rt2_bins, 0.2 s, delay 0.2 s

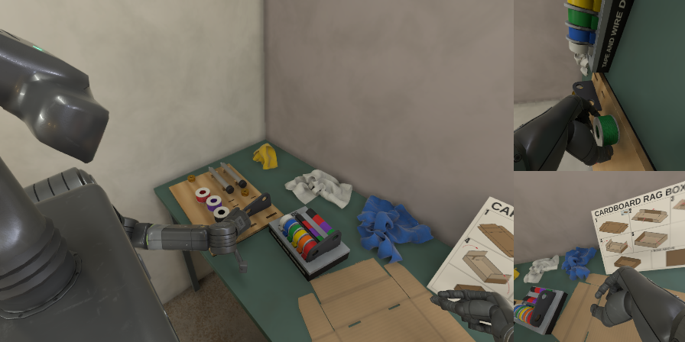R 519 -237 210, -5 78 -62, 95 -14 -26, 3, tips 15 33 124, 16 60 125, 6 44 74, -10 40 66, -21 39 60. L 363 314 45, -3 71 -71, -100 -5 0, 36, tips 15 -12 124, 15 -81 125, 7 -44 74, -10 -40 66, -21 -39 59. Base. Camera 71 -235 741, 48 64 -60, 79 -61 -3

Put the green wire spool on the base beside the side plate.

0 128 128 128 128 128 128 246 128 128 128 128 128 128 128 128 128 128 128 128 128 128 128 129 128 133 128 128 128 207 127 126 128 128 130 128 128 128 126 128 128 126 129 127 126 128 128 128
